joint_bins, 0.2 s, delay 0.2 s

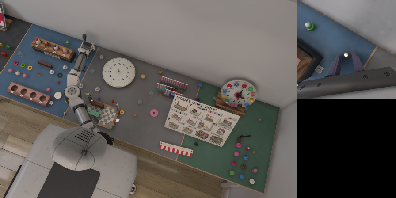R joints -57 86 101 47 -75 -57 137, 883 445 27, 33 33 -88, 71 -71 0, 31. Torso joints 645. Base. Camera 101 -257 1643, 34 9 -94, 34 -94 3

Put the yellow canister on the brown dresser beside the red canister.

129 128 128 127 128 128 129 71 128 128 128 128
